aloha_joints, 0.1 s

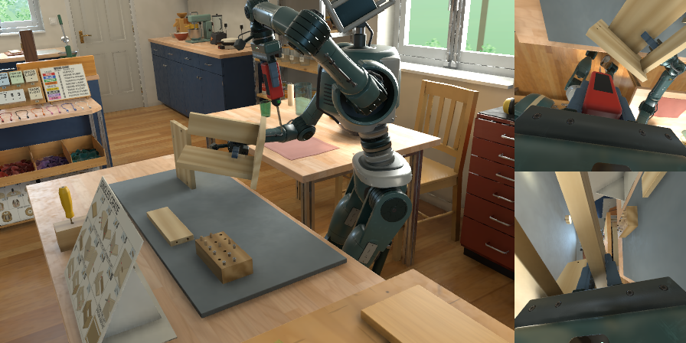R joints 25 22 -37 88 -64 57 -4, 448 31 188, 0 100 -3, 21 -3 -98, 18. L joints 138 38 -102 109 -39 96 94, 310 120 463, -15 -4 -99, 40 -92 -2, 42. Torso joints 440. Base. Camera 311 1535 737, 4 -93 -37, -100 -2 -5
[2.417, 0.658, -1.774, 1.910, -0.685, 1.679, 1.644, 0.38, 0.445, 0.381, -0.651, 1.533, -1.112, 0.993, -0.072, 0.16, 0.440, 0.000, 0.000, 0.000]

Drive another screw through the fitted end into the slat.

[2.419, 0.658, -1.772, 1.911, -0.683, 1.680, 1.646, 0.29, 0.443, 0.418, -0.679, 1.590, -1.076, 0.953, 0.155, 0.00, 0.441, 0.000, 0.000, 0.000]
